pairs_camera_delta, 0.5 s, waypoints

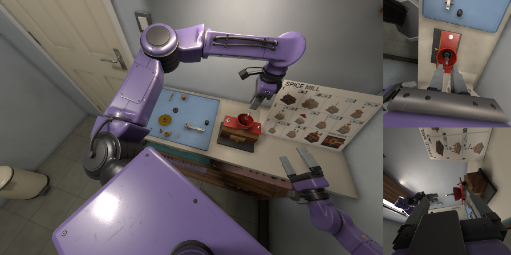R 395 109 502, -14 -84 53, 0 53 85, 94. L 257 -98 526, 0 53 85, 28 -81 51, 22. Base. Head 40 58. Camera 662, 0 -53 -85

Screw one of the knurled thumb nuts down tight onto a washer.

R: position x=+0 y=+0 z=+0 | L: position x=-162 y=-2 z=+47 rotation rx=-0.2 ry=-11.7 rz=-18.3 | base forward=+0 left=+0 turn_left=+0.0
